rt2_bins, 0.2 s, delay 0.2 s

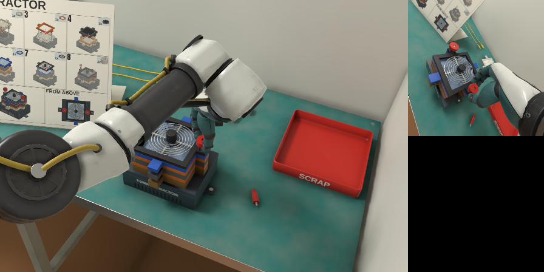R 452 -523 145, 0 -1 -100, 80 60 0, 25, tips 16 26 124, 24 66 126, 6 65 126, -10 42 56, -22 42 51. Base. Camera -125 -735 733, 68 25 -69, 39 -92 6

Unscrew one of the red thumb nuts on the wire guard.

0 128 129 129 129 128 74 160 128 128 128 128 126 129 128 127 129 128 128 131 128 127 128 128 128 128
